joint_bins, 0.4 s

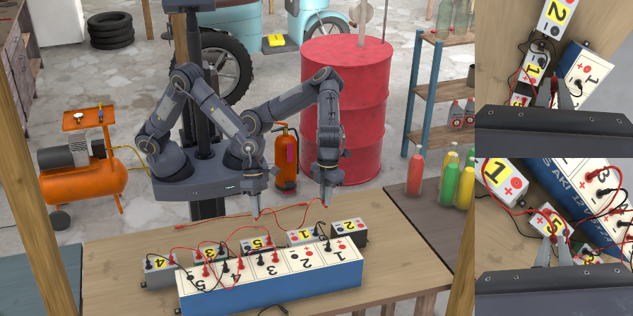R joints -58 51 -19 93 -31 39 16, 473 94 182, 43 -5 -90, 69 -62 37, 11. L joints 43 39 57 82 -52 74 -49, 539 311 235, 13 -6 -99, 93 36 10, 11. Torso joints 552. Base. Camera 1856 -227 1282, -83 16 -53, 22 97 -5

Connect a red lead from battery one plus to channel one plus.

118 144 121 100 143 118 172 0 126 158 131 75 146 129 103 0 128 128 128 128
